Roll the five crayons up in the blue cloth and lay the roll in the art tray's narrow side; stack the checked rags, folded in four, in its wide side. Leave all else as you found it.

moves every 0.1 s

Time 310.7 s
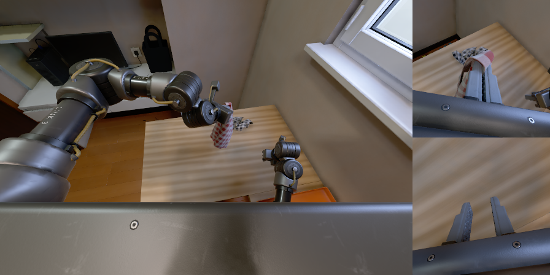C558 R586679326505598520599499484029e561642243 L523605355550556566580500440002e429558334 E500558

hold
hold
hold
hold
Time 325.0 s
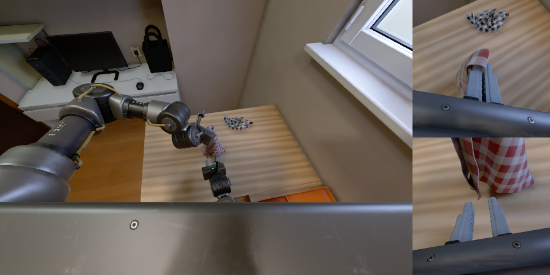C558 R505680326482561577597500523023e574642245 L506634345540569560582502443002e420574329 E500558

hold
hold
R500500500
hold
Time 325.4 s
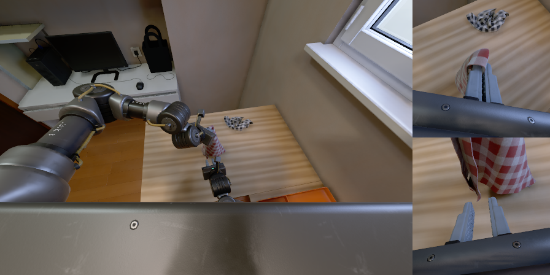C558 R505680326482561577597500523023e574642245 L506634345540569560582502443002e419574329 E500558

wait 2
R501496504
R502492508e502499509
R502490513e502498512
R502490515e501498512
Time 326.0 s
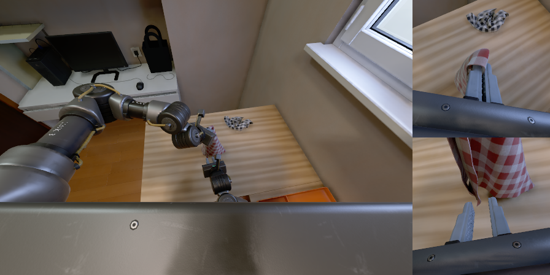C558 R506678329482561577597500523023e575641248 L506634345540569560582502443002e419574329 E500558

R500494514e499499511
R499499512
R498502512
R498503511
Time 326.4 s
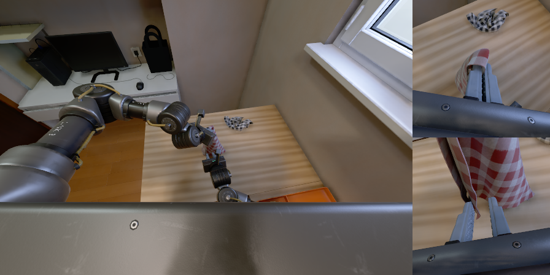C558 R506676334482561577597500523023e574641252 L506634345540569560582502443002e419574329 E500558

R498505509
R499505506
R499507503
R499508500
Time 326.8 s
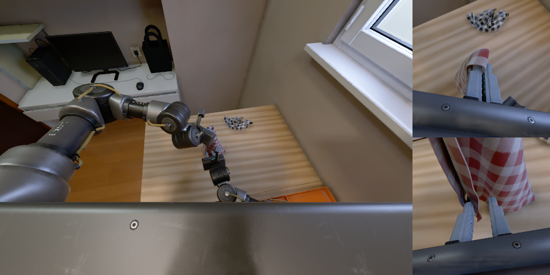C558 R505679338482561577597500523023e574641253 L506634345540569560582502443002e419574329 E500558

R500511499
R500513498
R500514498
R499513498
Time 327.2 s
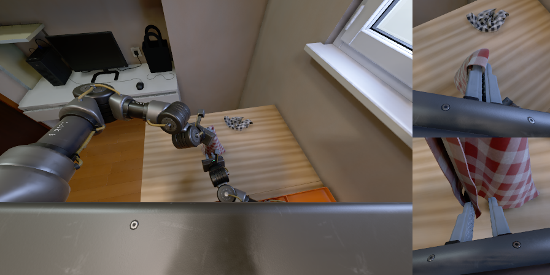C558 R505684337482561577597500523023e573641252 L506634345540569560582502443002e419574329 E500558

R500510499
R500507499
hold
hold
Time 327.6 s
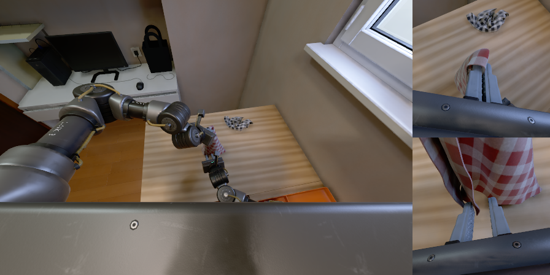C558 R505687337482561577597500523023e573641252 L506634345540569560582502443002e419574329 E500558

hold
R499500500500500500496
R498500500
R496500500
R495500499500500500496
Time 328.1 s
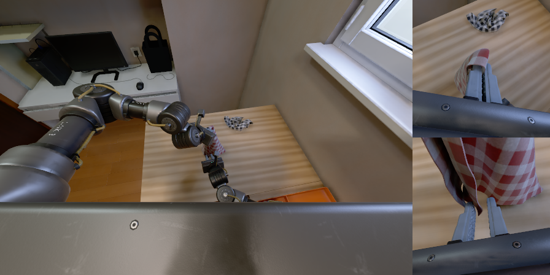C558 R504687337482561577597500523019e572641252 L506634345540569560582502443002e419574329 E500558

R496500499
R497500499500500500496
hold
R499500499500500500497
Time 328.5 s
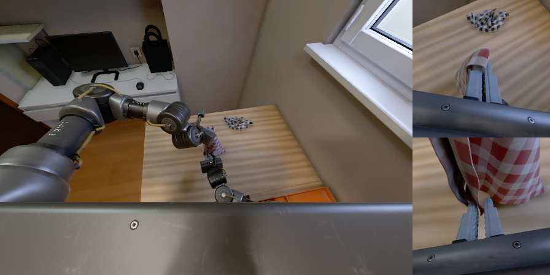C558 R503687337482561577597500523011e571641252 L506634345540569560582502443002e419574329 E500558

hold
R499500500500500500497
hold
hold
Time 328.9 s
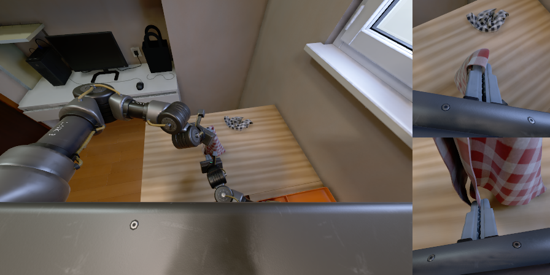C558 R502687337482561577597500523002e571641252 L506634345540569560582502443002e419574329 E500558

hold
hold
R500500500500500500506
hold
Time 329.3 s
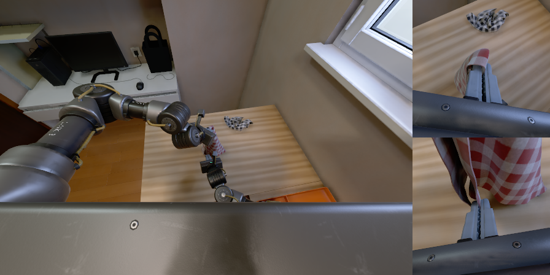C558 R502687337482561577597500523002e571641252 L506634345540569560582502443002e419574329 E500558

hold
hold
hold
hold
R502499500
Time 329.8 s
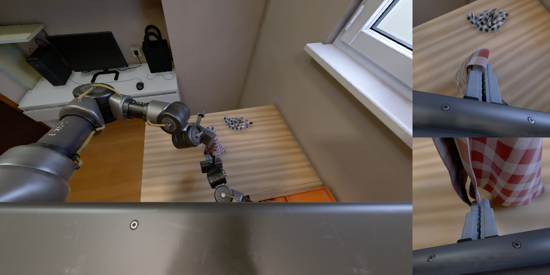C558 R502687337482561577597500523002e571641252 L506634345540569560582502443002e419574329 E500558

R507495501499501500500 L497499500501499500500
R514489502e513498503 L493499500501498501500
R523481505498502500500e521497505 L489498500501496501500
R531476507 L486498500501495501500e506490504
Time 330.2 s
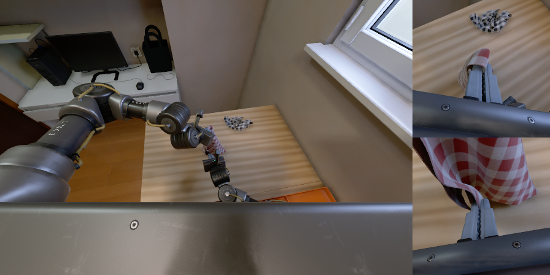C558 R508683337483563576598500521002e576641253 L503634345538569562584503445002e420573330 E500558

R535472508498502500500 L485498500501495502500e507486506
R534470508 L484498501500496502500e506484504
R530470509499502499500 L485497501500496501500e504484505
R527471510500502499500 L486498502e500485503
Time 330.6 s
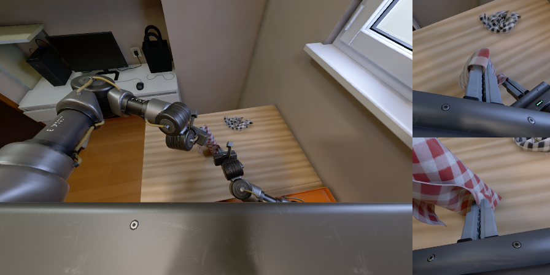C558 R521671341485564575598500519002e586639255 L497633345533569564587505451002e421567331 E500558

R523470512 L487498502500498500500e498486502
R522469514500501500500 L487499502500497500500e498487502
R522467516500501500500 L488498502500497500500e498487501
R521467517500502500500 L489498502500497501500e499488502
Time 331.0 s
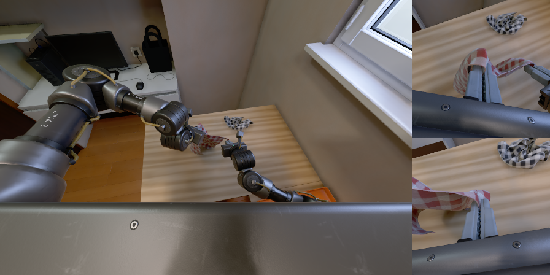C558 R529660345487564575598500518002e594635259 L493632346531569566588505453002e421562332 E500558

R518467516 L489499502e497492500
R515466516 L489499502500498500500e494495500
R513462518501502501500 L488500502500497499500e494499499
R511459519502502502500 L489499502500496499500e495503499
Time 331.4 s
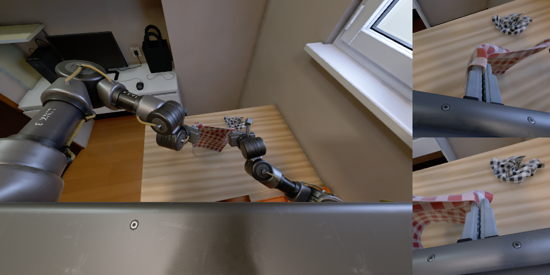C558 R537646352488564576599500516002e597632267 L488631347528569566590505456002e418559332 E500558

R509463516502502502500 L492500501499497499500e489520494
R507472512502502502500e496498508 L493500501500497499500e487534491
R505483507 L494501501500498500500e491528492
hold
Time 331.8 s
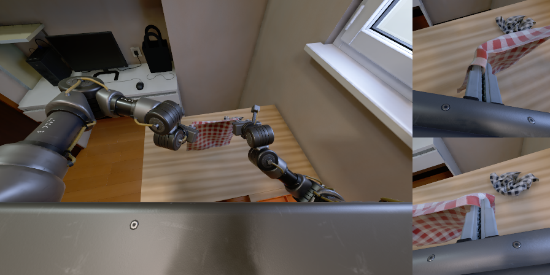C558 R539632358488562578599503514003e596631271 L485631347527569567592504460002e414569329 E500558

R502499501
hold
hold
hold
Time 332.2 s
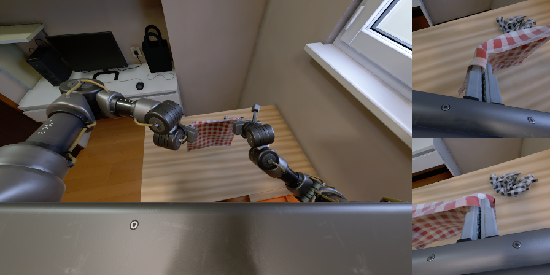C558 R540632358488562578599502514003e597630272 L485631347526569567592504460002e414570329 E500558

hold
hold
hold
hold
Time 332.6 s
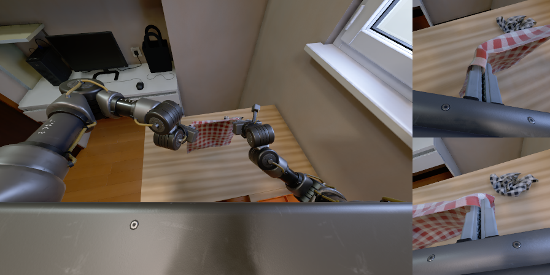C558 R540632358488562578599502514003e597630272 L485631347526569567592504460002e414570329 E500558

hold
hold
hold
hold
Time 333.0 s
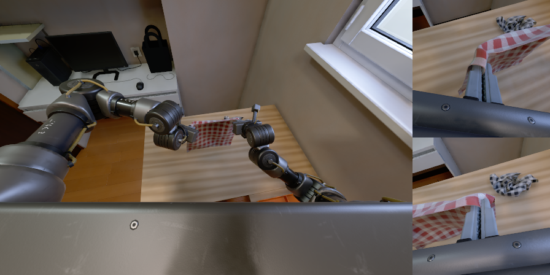C558 R540632358488562578599502514003e597630272 L485631347526569567592504460002e414570329 E500558

hold
hold
hold
hold
hold
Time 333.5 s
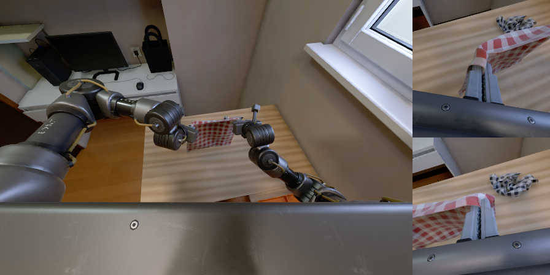C558 R540632358488562578599502514003e597630272 L485631347526569567592504460002e414570329 E500558

hold
hold
hold
R502503494499500500500e511494503 L500502494500501500500e501495501
R502506486497500500500e531480515 L502505486499503499500e502492502
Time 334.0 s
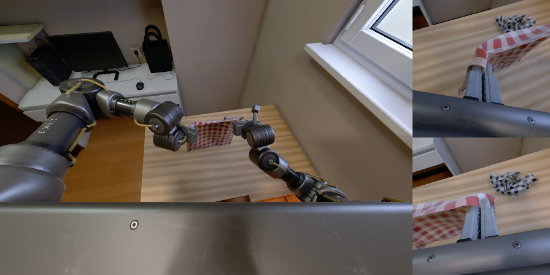C558 R540633357488562577599502514003e599630273 L485632346528569567591503459002e414569329 E500558

R503509475496499499500e555458530 L505509475498506499500e506491503
R506513467495499498500e562443535 L508514468497507499500e508499502
R508518460494499498500e553442529 L509517463497508499500e509504501
R506520459493499498500e535458518 L509519462497508498500e496518496
